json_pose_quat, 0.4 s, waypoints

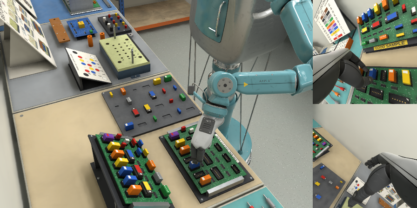R 467 70 393, 0 0 -100, 100 0 0, 96, tips 15 -12 123, 21 106 124, 4 106 125. L 446 480 65, -2 -2 -100, -74 -67 3, 9, tips 15 -30 124, 15 -65 125, 6 -43 74. Base. Camera 806 944 780, -32 -67 -67, -91 42 1
{"right": {"position": [0.467, 0.070, 0.393], "rotation": [0.000, -0.707, -0.707, 0.000], "gripper": 0.096, "thumb": [0.015, -0.012, 0.123], "index": [0.021, 0.106, 0.124], "middle": [0.004, 0.106, 0.125]}, "left": {"position": [0.446, 0.480, 0.065], "rotation": [0.015, 0.914, -0.405, -0.007], "gripper": 0.009, "thumb": [0.015, -0.030, 0.124], "index": [0.015, -0.065, 0.125], "middle": [0.006, -0.043, 0.074]}, "base": [0.000, 0.000, 0.000]}

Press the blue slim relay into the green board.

{"right": {"position": [0.467, 0.069, 0.393]}, "left": {"position": [0.442, 0.480, 0.067], "rotation": [0.039, 0.785, -0.617, -0.029], "gripper": 0.008, "thumb": [0.016, -0.031, 0.124], "index": [0.015, -0.064, 0.125]}}
